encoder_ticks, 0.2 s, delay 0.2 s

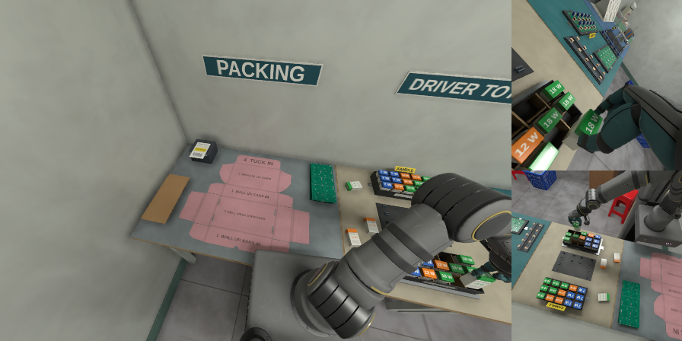R joints 42 39 -38 99 9 17 18, 178 -508 141, -9 2 -100, -8 -100 -1, 22, tips 12 15 105, 12 61 105, 5 37 60. Torso joints 540. Base. Camera 16 167 752, 62 7 -78, 12 -99 0
2521,2489,1612,3171,2149,2247,2257,22,12,15,105,12,61,105,5,37,60,540,0,0,2048

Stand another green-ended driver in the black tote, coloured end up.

2877,2452,1955,3187,2294,2168,2036,6,12,24,104,13,53,104,5,37,56,540,0,0,2048
